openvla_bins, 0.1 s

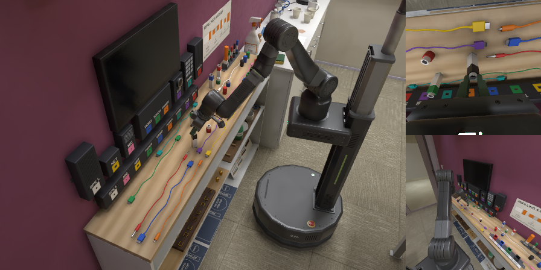R -42 -18 1530, -38 55 74, -42 61 -67, 18. Base. Camera 1113, 0 -74 -67

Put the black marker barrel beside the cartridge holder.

128 122 123 128 128 128 35 128 128 128
